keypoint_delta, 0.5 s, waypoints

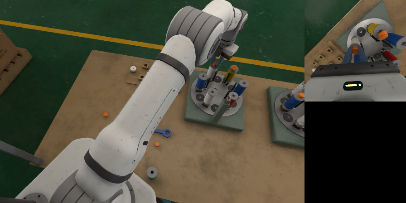R 288 634 581, 0 100 0, 70 0 -71, 21. Base. Camera 1605, -1 86 51, 100 1 0

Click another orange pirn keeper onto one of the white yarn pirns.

R499494500516500485487500514 B500500501
